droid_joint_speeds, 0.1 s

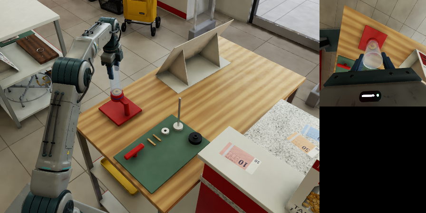R joints -10 46 1 57 -1 77 98, 697 124 237, 0 0 -100, 100 6 0, 51. Torso joints 564. Camera -179 -423 1044, 66 25 -71, 36 -93 0

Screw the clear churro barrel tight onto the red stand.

[-0.18, 0.02, -0.38, 0.02, 0.27, -0.03, 1.61, 0.62, 0.000]
